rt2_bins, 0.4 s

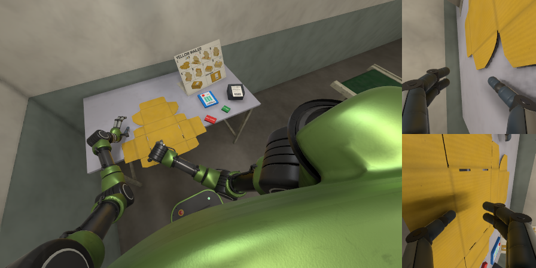R 512 51 38, 77 -1 -64, 64 0 77, 49, tips 0 -33 145, 12 33 147, -12 33 147. L 767 222 74, 82 -48 -31, -26 16 -95, 70, tips 0 44 146, 12 -43 147, -12 -43 147. Base. Camera 94 -26 820, 45 -21 -87, -42 -91 0

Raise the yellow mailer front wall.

0 128 128 124 128 128 128 153 128 127 129 128 128 128 128 128 128 155 95 128 127 128 127 113 128 128 128 128 128 128 128 128 128 128 128 128
